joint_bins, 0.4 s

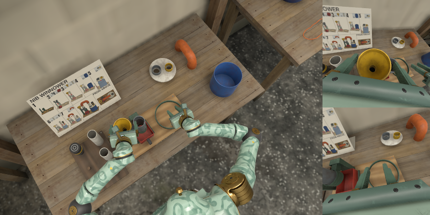R joints 44 56 -41 127 50 -90 -95, 555 -278 179, 77 -2 -64, -5 -100 -2, 37. L joints 86 19 -66 107 70 -98 -97, 591 -17 307, 70 -33 -63, -43 -90 0, 100. Torso joints 254. Base. Camera 222 32 1495, 27 -19 -94, -57 -82 0

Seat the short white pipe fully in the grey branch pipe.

126 127 126 136 127 123 132 103 130 130 129 134 133 123 133 246 128 128 128 128
